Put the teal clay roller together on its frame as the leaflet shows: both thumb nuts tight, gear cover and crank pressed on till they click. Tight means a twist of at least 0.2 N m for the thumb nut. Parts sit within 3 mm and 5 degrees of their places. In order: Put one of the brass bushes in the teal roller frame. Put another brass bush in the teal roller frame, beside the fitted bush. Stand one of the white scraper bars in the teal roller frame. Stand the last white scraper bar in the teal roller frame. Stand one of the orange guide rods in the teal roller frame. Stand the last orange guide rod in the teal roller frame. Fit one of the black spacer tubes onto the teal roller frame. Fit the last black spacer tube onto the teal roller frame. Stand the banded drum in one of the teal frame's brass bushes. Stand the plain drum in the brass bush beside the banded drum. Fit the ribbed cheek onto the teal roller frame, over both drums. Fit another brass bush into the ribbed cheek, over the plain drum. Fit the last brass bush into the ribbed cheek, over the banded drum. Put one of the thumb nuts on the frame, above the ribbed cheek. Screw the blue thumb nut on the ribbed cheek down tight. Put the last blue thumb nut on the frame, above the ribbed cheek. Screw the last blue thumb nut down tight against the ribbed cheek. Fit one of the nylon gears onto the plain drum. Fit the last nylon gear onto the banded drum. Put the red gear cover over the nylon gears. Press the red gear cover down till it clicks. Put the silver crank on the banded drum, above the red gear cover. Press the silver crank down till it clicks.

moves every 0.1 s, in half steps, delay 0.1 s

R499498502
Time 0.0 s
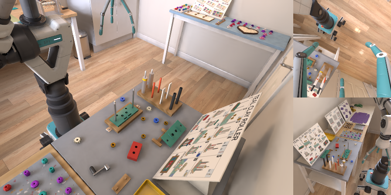C543 R465584470500600500564500576175t500404700i583548700m417548700e423501390

B499504500
B497515500
B495529500
B493542500
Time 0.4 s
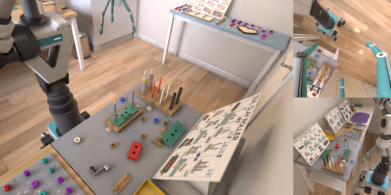C543 R468584476500600501564499576175t500404700i583548700m417548700e427501396

B491552501
B489558501
R502500507 B489558501
B490554500
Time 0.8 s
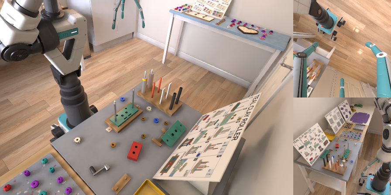C543 R483585501499600500564501577175t500404700i583548700m417548700e440502419

B491547500
B493537501
B495524501
B498510500
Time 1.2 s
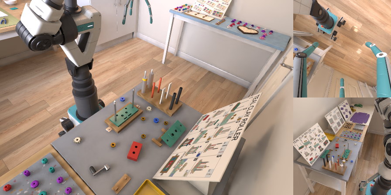C543 R490585514499600499564501577175t500404700i583548700m417548700e447501431

hold
hold
hold
hold
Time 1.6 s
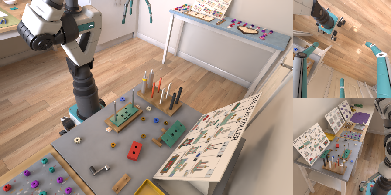C543 R488584512500600500564500577175t500404700i583548700m417548700e447501431

hold
hold
hold
hold
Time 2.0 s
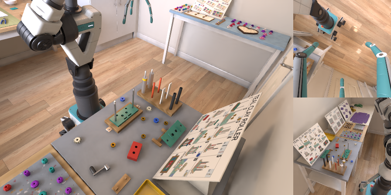C543 R490584513500600500564500577175t500404700i583548700m417548700e448501433

hold
R497494500e495494503
R496484502e489482507
R495466503498500499500e491468505
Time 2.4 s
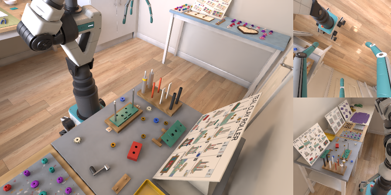C543 R490584513500600500564500577175t500404700i583548700m417548700e447500433

R493448505e499460502
R495436503e507458495
R499434502e509460492
R498440499e509462492
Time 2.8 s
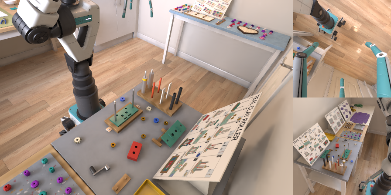C543 R489572513500600499564500577175t500404700i583548700m417548700e447493433

R498446499e508462494
R500448500e508462494
R500450500e508462494
R500460500e508462494
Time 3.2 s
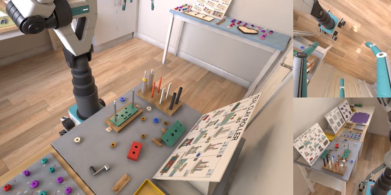C543 R489564513500600499564500577175t500404700i583548700m417548700e448486432

R500478500502500501500e505476494
Re504488495
hold
hold
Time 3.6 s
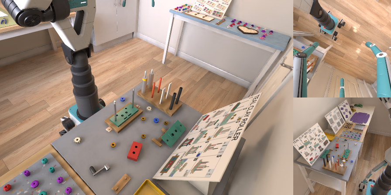C543 R489562513499600500564500577175t500404700i583548700m417548700e449483431

hold
hold
R496498473
R495498442
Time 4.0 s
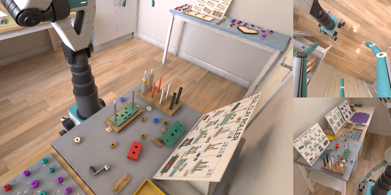C543 R489562512500600500564500577175t500404700i583548700m417548700e449483430

R495498408
R492498386e478490397
R491500374e471490389
R491500369e467494385
